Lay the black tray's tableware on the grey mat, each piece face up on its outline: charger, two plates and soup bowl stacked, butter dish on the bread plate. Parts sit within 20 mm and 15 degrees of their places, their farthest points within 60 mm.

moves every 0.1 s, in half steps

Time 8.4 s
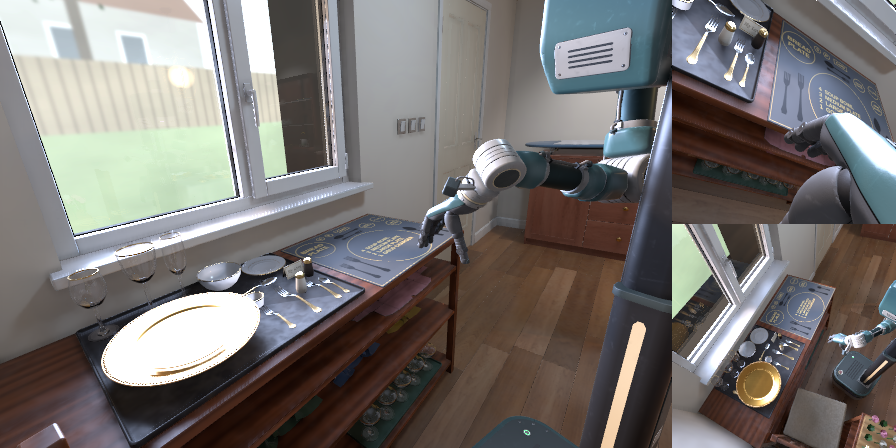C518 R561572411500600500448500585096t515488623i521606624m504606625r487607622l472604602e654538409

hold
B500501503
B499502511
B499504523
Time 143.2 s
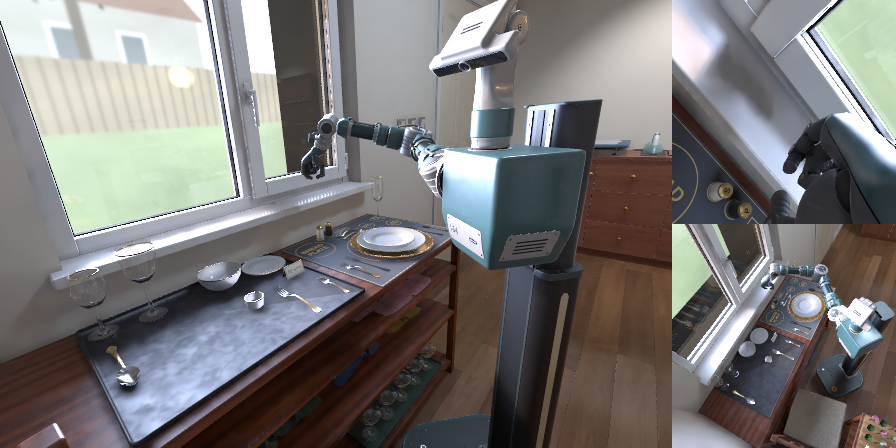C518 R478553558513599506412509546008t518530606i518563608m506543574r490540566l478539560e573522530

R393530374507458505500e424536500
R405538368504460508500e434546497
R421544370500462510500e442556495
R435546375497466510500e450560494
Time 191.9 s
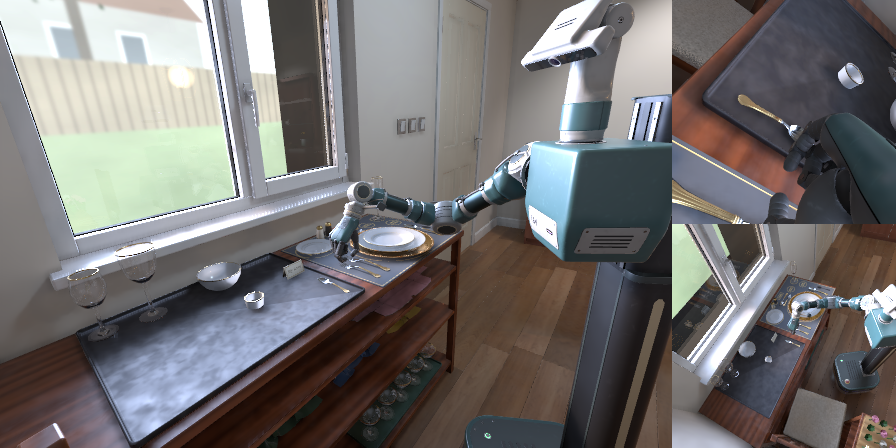C518 R507606480505600505429507430012t518528607i518566608m506543574r490540566l479539560e594586506

R433494405492504511500
R451496431494502508500
R469496453495502507500
R485498477
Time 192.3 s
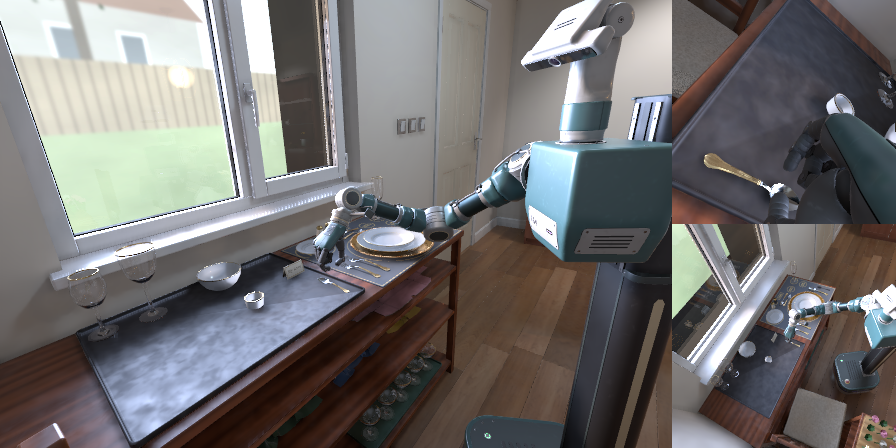C518 R495606465500600500428500431012t518528607i518566608m506543574r490540566l479539560e585587497

hold
hold
hold
R501512498
R501528498500498500500
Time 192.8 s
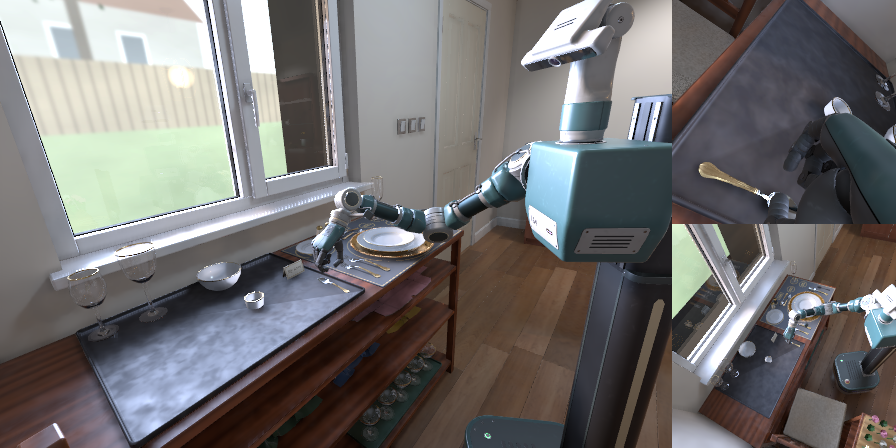C518 R494606464499600500427499431012t518528607i518566608m506543574r490540566l479539560e585588497

R502546497
R502550497
R502546497
R502532497
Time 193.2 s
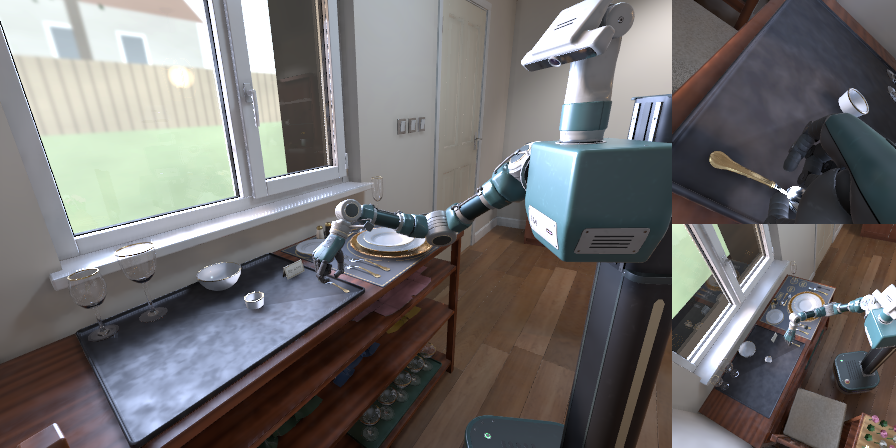C518 R494615464499600500428499430012t518528607i518566608m506543574r490540566l479539560e587591496

R502520497
R501512498
hold
R501502498
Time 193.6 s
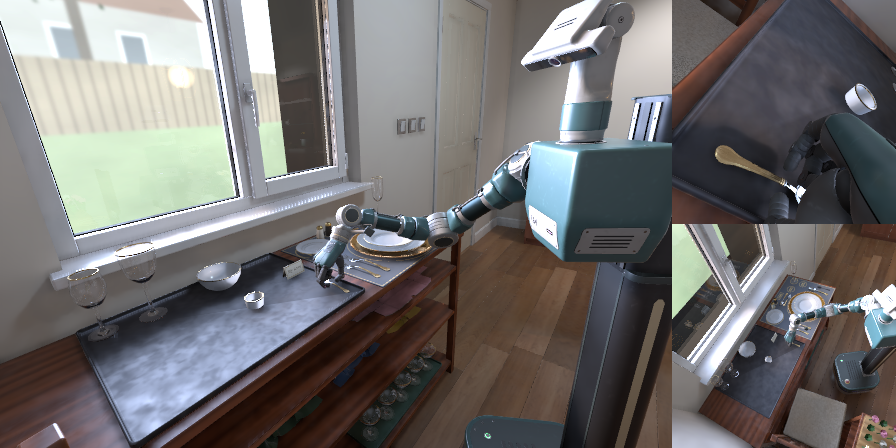C518 R494619464499600500428499430012t518528607i518566608m506543574r490540566l479539560e588591495

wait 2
R501502498t500505500i500494500
R501504498
hold
R502506497i501494500
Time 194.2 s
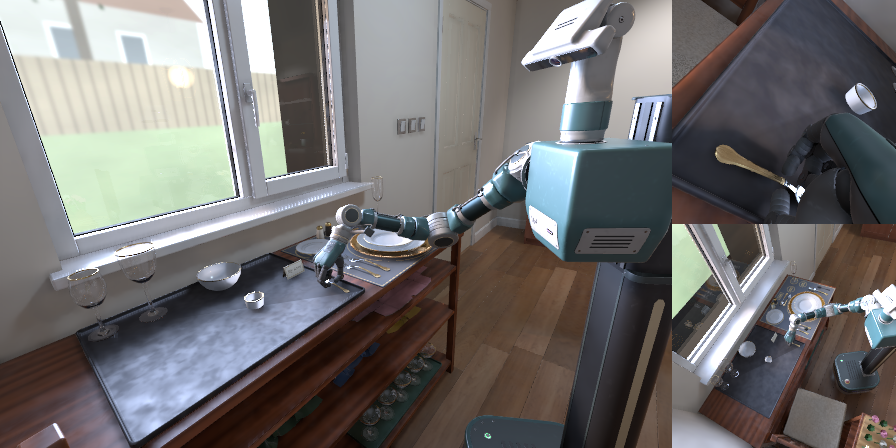C518 R494619464499600500428499431006t518531606i518561608m506543574r490540566l479539560e588591495

Rt500502500i501494500
Rt500502500i501494500
R501504498t500504500i501494499
Rt500504500
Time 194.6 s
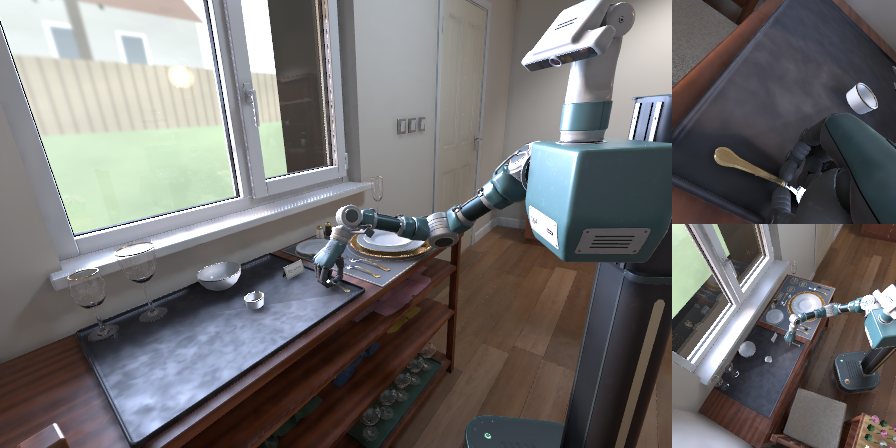C518 R494619464499600500428500431001t518533607i519555609m506543574r490540566l479539560e588592495

Rt500504500
Rt500500499
Rt500502498i500497498m500500498r500501498l500500499
R502498497t500503498m500500497r500500497l500500497
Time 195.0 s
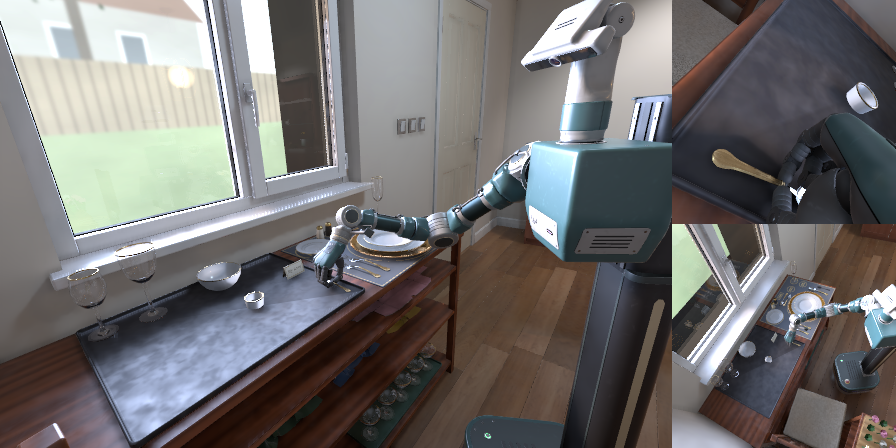C518 R494619464499600500428500431000t517535606i519552608m506543573r490540565l479539559e588592495

R502492497i500496498m500500497
R501484498t501504499m500500497r500500497
R501468498m500500497r500500497l501501498
R501452498m500500497l501501498
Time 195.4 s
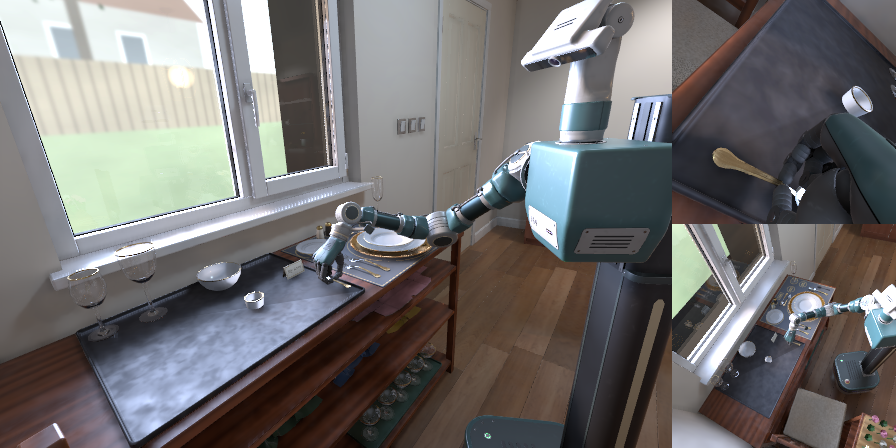C518 R494615464499600500428499431000t518535606i519551608m507543570r490540561l479540556e588591495

R501438498m500500497r500500497l501501498
R501432498t500504498m500500497r500501498l500500498
R501442498
R501460498
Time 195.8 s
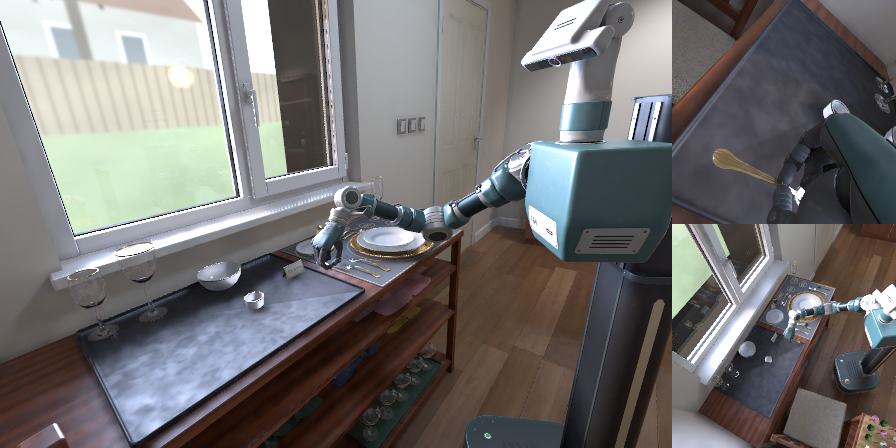C518 R494604464499600500428499431000t517536606i519551608m507543566r490541559l479540554e585587497

R501480498m500501499r499501499l500501499
hold
R504498498
hold
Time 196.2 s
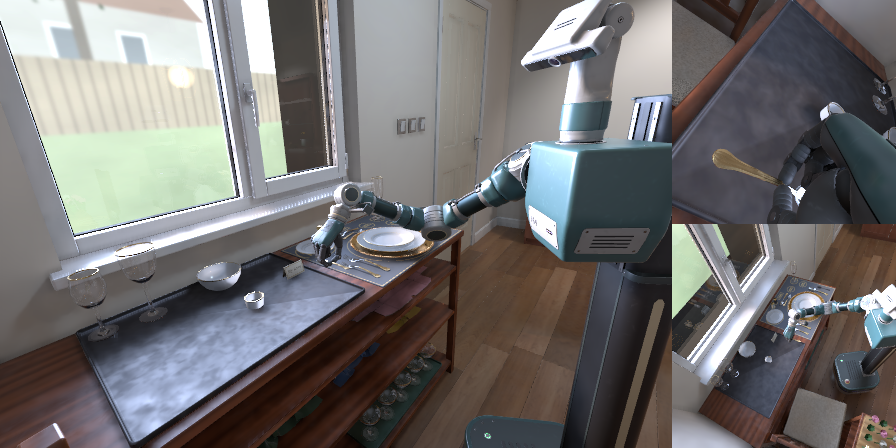C518 R495602464499600500428499430000t517536606i519551608m507544566r490542558l478541553e584586497

hold
R510496510
R524494522
R548490547e541506529
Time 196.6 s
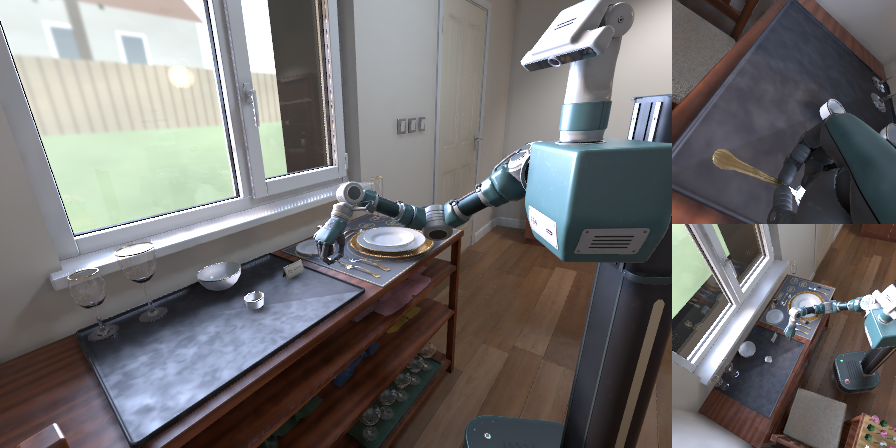C518 R497601467499600500428499431000t517536606i519551608m507544566r490542558l478541553e586586499

R568490563
R584490585
R595494595
R598496600
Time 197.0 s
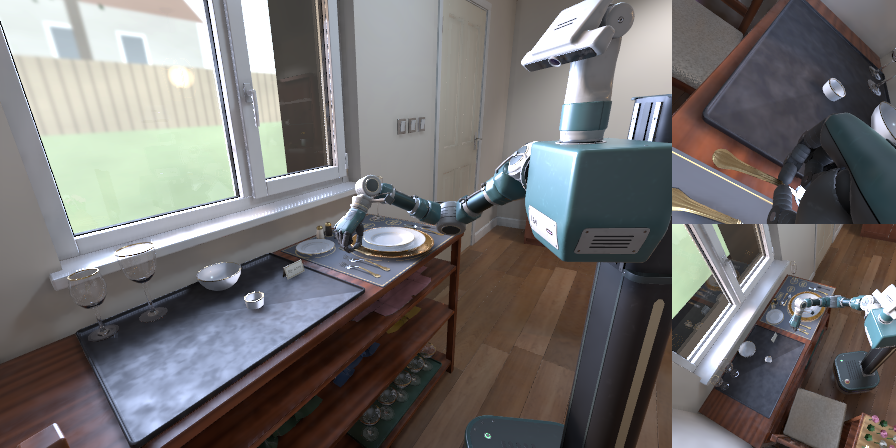C518 R514600485499600500428499431000t517536606i519551608m507544566r490542558l478541553e601586509

R601496599
R599494598
R601496599e602474536
R598496600e599476527
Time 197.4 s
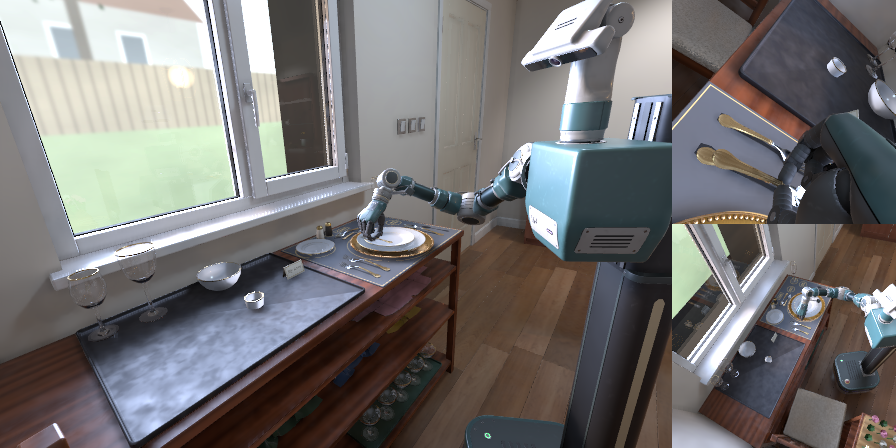C518 R534599505498600500428499430000t517536606i519551608m507544566r490542558l478541553e623582519

R598498600e592476519
R600496601e583480510
R600498601
R600498601
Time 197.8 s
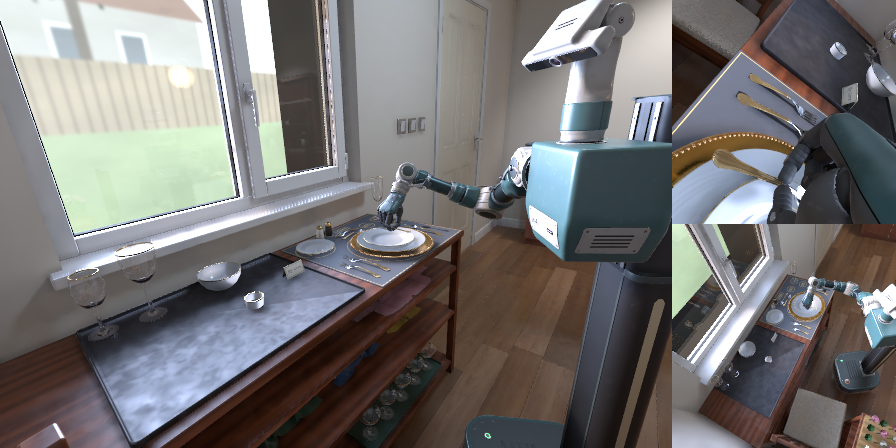C518 R554599525498600500428499430000t517536606i519551608m507544566r490542558l478541553e640578521

R600500601
R600500601
R602502602
R602504602e537474504
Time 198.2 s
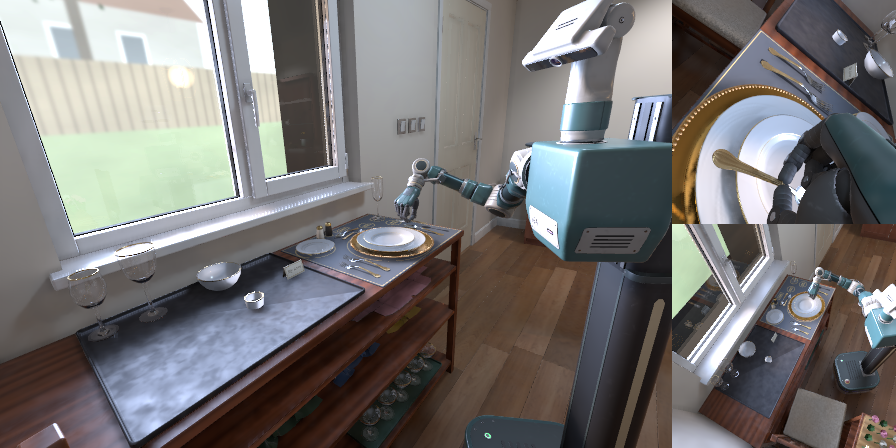C518 R573598546498600500428498430000t517536606i519551608m507544566r490542558l478541553e650577520

R603506600e535464510
R603506600e533448516
R601510599e522448518
R595516595
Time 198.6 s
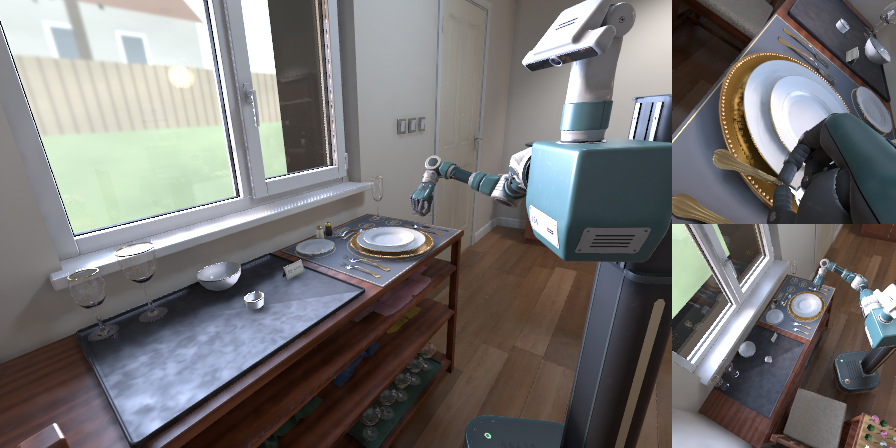C518 R591599564498600500429498430000t517536606i519551608m507544566r490542558l478541553e656568522

R586526586
R568542566
R549556545
R528566523
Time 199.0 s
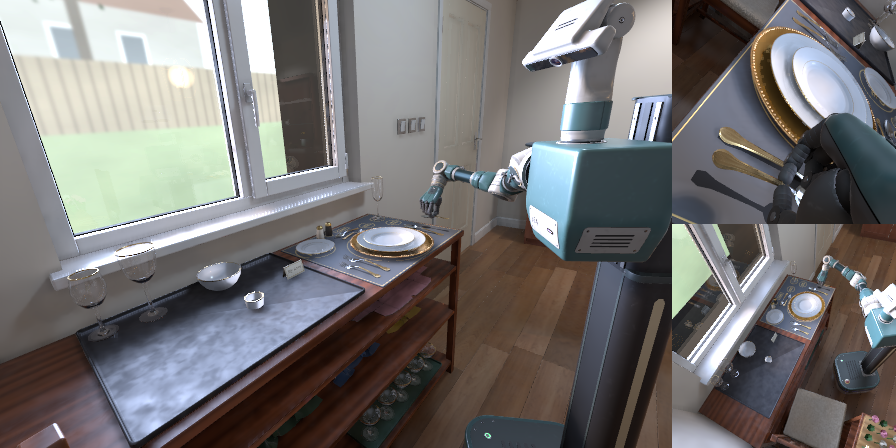C518 R605608579498600500429498430000t517536606i519551608m507544566r490542558l478541553e654564525

R513564507
R504554498
R501538496
R501522496
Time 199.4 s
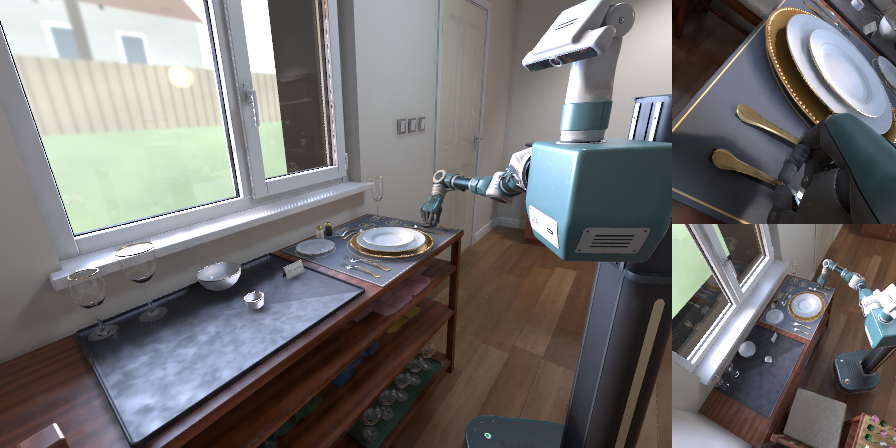C518 R605618579499600500428499430000t517536606i519551608m507544566r490542558l478541553e652566525

R501512496
R501504496
R501500496
hold
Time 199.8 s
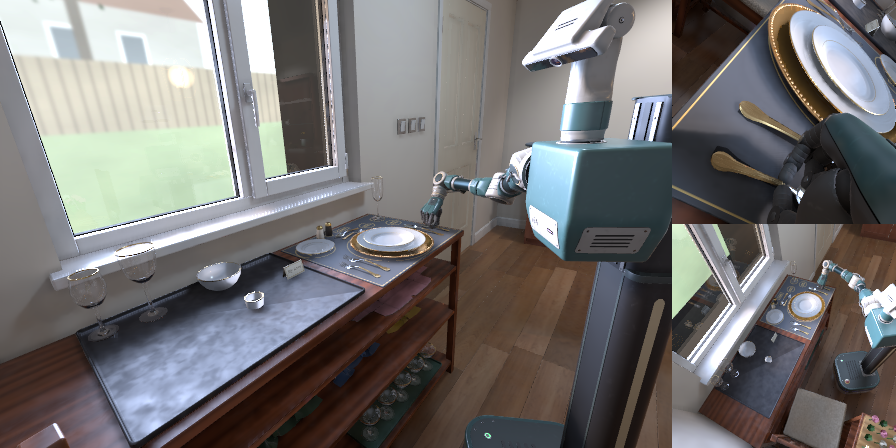C518 R605620579499600500428499430000t517536606i519551608m507544566r490542558l478541553e652566525

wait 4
R499498494
hold
hold
hold
Rt500502499i500498499
Rt501500500i500499500
Rt500499500i500501500
Rt500498500i500502500
Rt500498500i500503500
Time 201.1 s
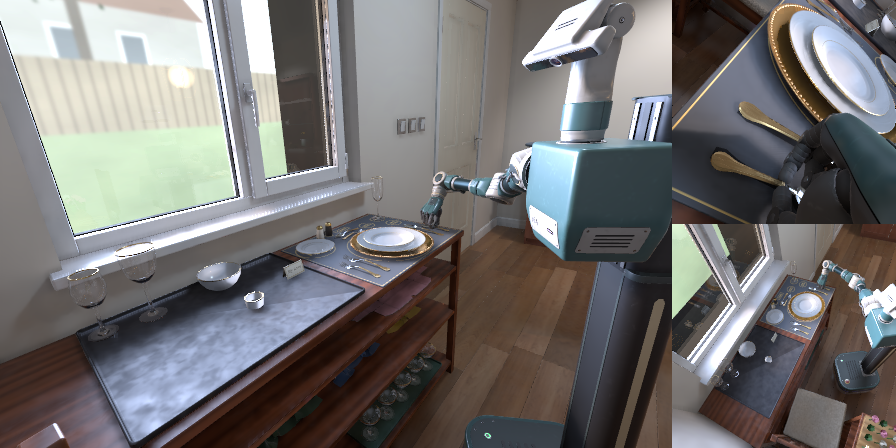C518 R605620579499600500428499430000t517534606i519552608m507544566r490542558l478541553e652567525

Rt500497500i500503500
Rt500493502i499510500m500499503r500500502l500499502
Rt500496500m500499505r500499505l500498503
Rt500499500i499507500m500500506r500500504l500499502
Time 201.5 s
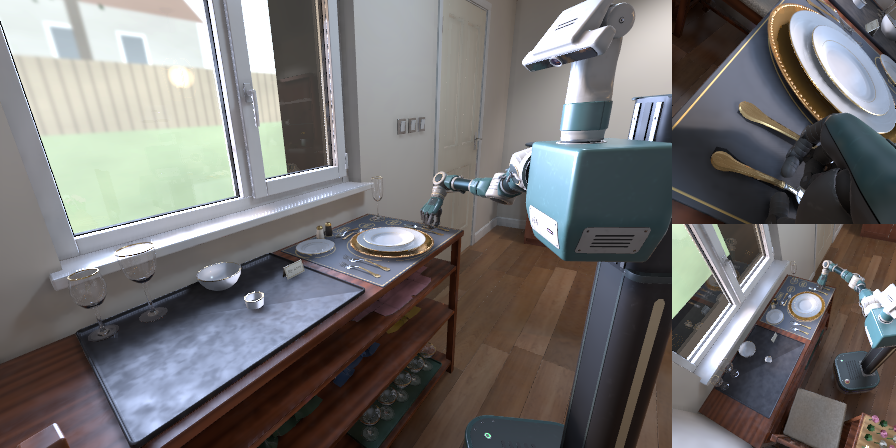C518 R605620579499600500428499430009t517528607i518561608m507543568r490541560l478540555e652567525

Rt500502499m500500505r500500503l500500502
R502488497m500500504r500500502l501500502
R502468497r500500502
R489444495r500500502l501500502
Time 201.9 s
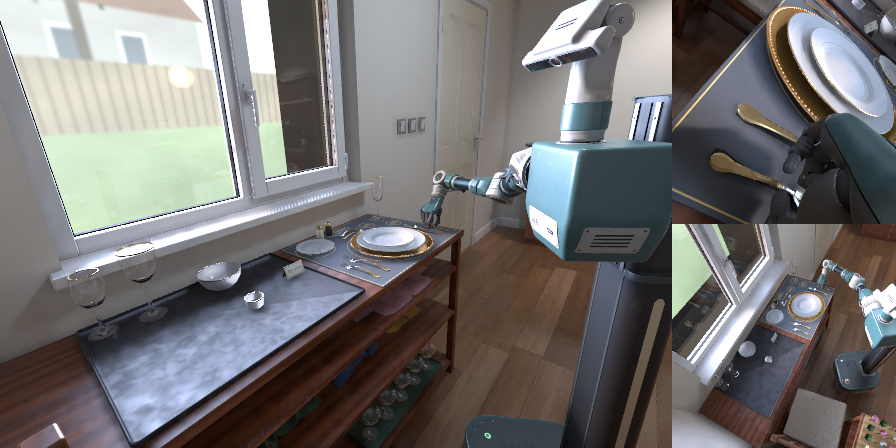C518 R605617579499600500428499430009t517530607i518563608m507543574r490541564l478540557e652566525

R471426492500504500500l500500502e500474510
R439420489499508502500r500499501e488470513
R407424485499512502500r500499501e472466519
R382430482498516503500
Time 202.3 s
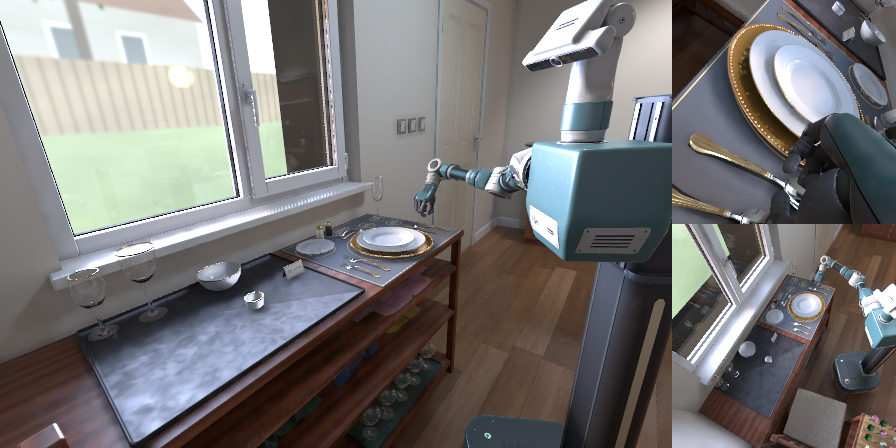C518 R594603578498600499425498434008t517530606i518563608m507543574r490540566l478540559e651561527

R375432482498520503500l501499501
R376432480498524506500
R378432482498530506500
R381436481497536508500e465456514
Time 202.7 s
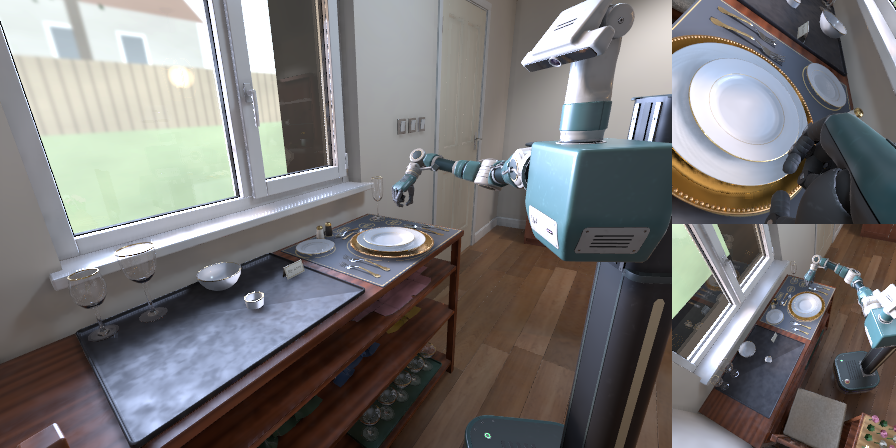C518 R569589574496600498416496446008t517530606i518563608m507543574r490540566l479539560e642554530

R384436483497540508500
R387438483497544510500
R384436483499550512500
R380438483498556513500
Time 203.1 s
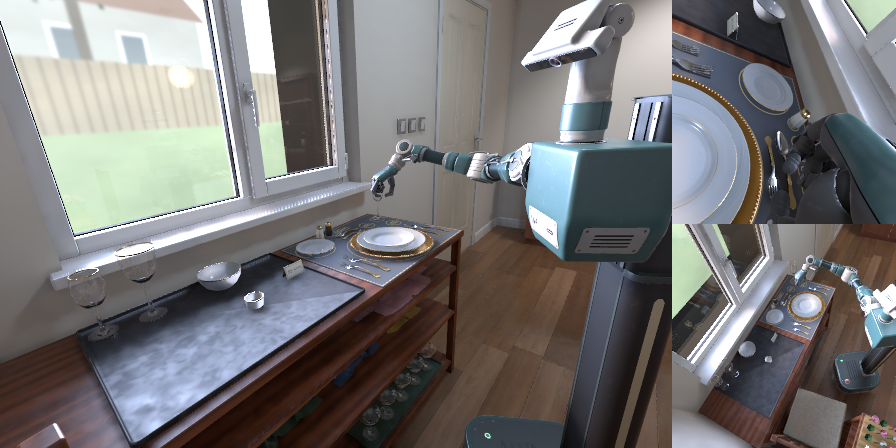C518 R546577572491600498404490474008t517530606i518563608m507543574r490540566l479539560e635549532

R380436483498560513500
R388440481501558513500
R408450484502550511500
R438464487503536510500
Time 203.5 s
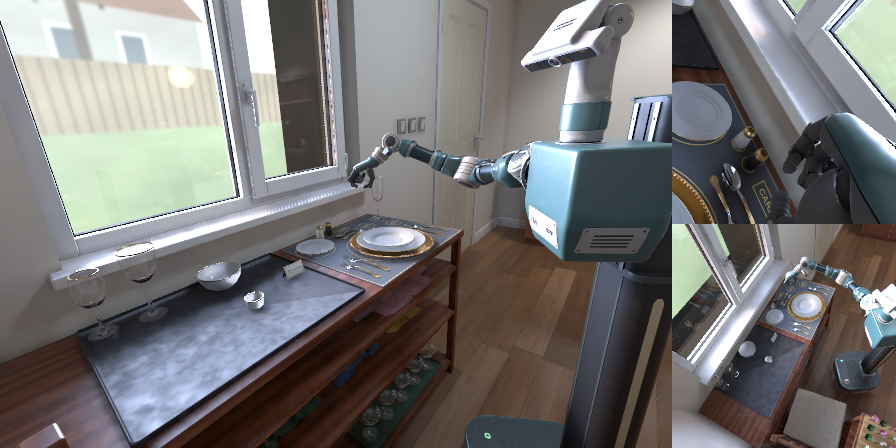C518 R524566569483599502402483512008t517530606i518563608m507543574r490540566l479539560e624552531

R470482493
R492494497
hold
hold
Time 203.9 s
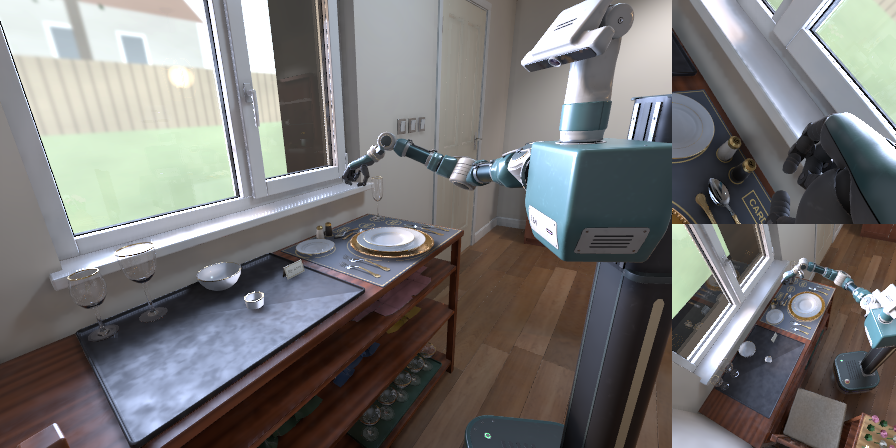C518 R520564569481598504404481519008t517530606i518563608m507543574r490540566l479539560e621552531

hold
Rt500497504i499506503m499501503
Rt500481514i498524508m498508519r500500508l500499503
R502498497500502500500t500456514i500543508m497538539r498518537l500503523
Rt496442499i501550500m499569535r497558548l495532544
